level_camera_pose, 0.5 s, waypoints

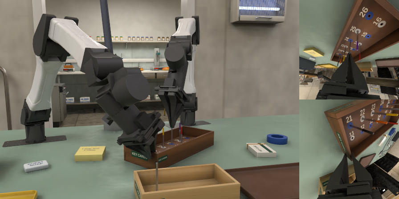R -3 219 624, 61 77 17, 55 -57 61, 15. L 69 185 791, -23 87 -44, 89 0 -45, 3. Camera 262, 0 14 99, 100 1 0
R499555406561577517555443561015 L517546448477587456589500455003

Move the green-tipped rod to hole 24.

L517548448477587456589500455000
